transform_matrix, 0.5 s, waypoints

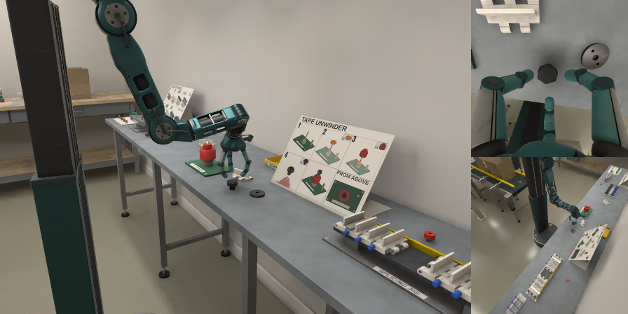R 456 89 73, -1 0 -100, -11 -99 0, 59, tips 0 -39 152, 33 19 152, -33 19 152. Base. Camera 55 -1075 517, 32 90 -30, 94 -33 0
matrix: 0.994 -0.109 -0.008 0.456 -0.109 -0.994 -0.004 0.089 -0.007 0.004 -1.000 0.073; gripper: 0.059; thumb: 0.000 -0.039 0.152; index: 0.033 0.019 0.152; middle: -0.033 0.019 0.152
base: 0.000 0.000 0.000

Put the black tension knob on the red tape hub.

matrix: 0.994 -0.109 -0.004 0.456 -0.109 -0.994 -0.004 0.092 -0.003 0.004 -1.000 0.050; gripper: 0.053; thumb: 0.000 -0.036 0.151; index: 0.029 0.017 0.151; middle: -0.029 0.017 0.151
